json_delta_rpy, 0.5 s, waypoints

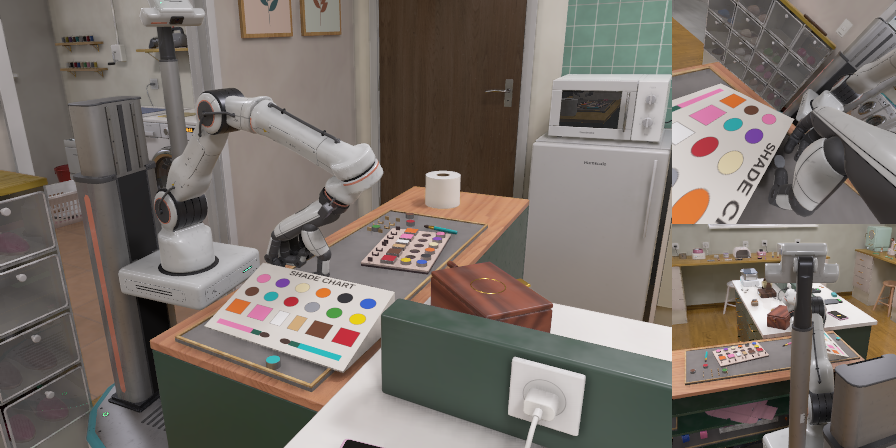R 538 -182 30, 0 0 -100, -100 0 0, 16, tips 24 40 155, 24 93 157, 9 62 105, -14 57 93, -30 55 84. Base. Camera 1099 -1121 535, -42 85 -33, 90 43 -4

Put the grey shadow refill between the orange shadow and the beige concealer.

{"arm": {"position": {"x": -6.0, "y": 0.5, "z": -22.5}, "thumb": {"thumb_x": 0.1, "thumb_y": -0.1, "thumb_z": 0.6}, "index": {"index_x": -0.7, "index_y": 0.3, "index_z": 0.2}, "middle": {"middle_x": 0.0, "middle_y": -0.3, "middle_z": -0.1}, "ring": {"ring_x": -0.1, "ring_y": 0.0, "ring_z": -0.4}, "little": {"little_x": 0.8, "little_y": 0.1, "little_z": -0.4}}}
